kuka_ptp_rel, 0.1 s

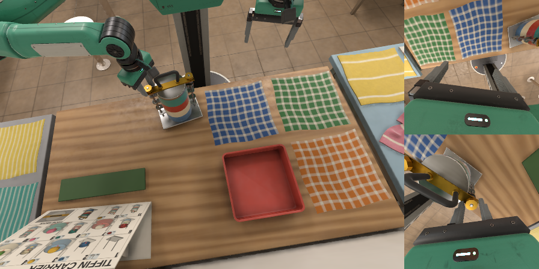R joints 83 54 -89 134 -96 89 26, 403 -199 231, -1 0 -100, 82 -57 -1, 35. L joints 86 55 -73 139 99 -100 63, 376 207 331, 0 -1 -100, -36 -93 1, 110. Torso joints 718. Base. Camera 816 -29 763, -36 -1 -93, 14 99 -6

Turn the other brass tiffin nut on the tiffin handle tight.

R: PTP_REL {A1 -0.09, A2 0.18, A3 0.13, A4 0.07, A5 0.07, A6 -0.34, A7 -11.04}
